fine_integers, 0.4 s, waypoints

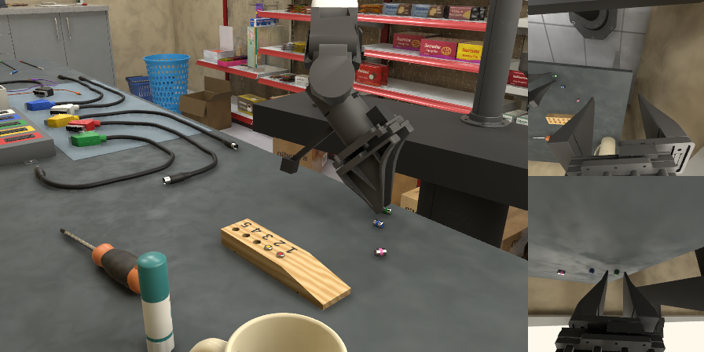R 333 4 16, -11 70 -71, -99 -16 0, 26. L 315 232 172, 7 -4 -100, -5 100 -4, 75. Camera 900 324 317, -66 -65 -38, -70 72 0
33268,364,1606,-19239,16282,7909,2633,31475,23154,17183,-787,30712,-607,7500

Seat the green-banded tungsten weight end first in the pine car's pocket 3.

33197,309,1308,-19214,16294,7933,2633,31471,23156,17180,-785,30713,-605,7500
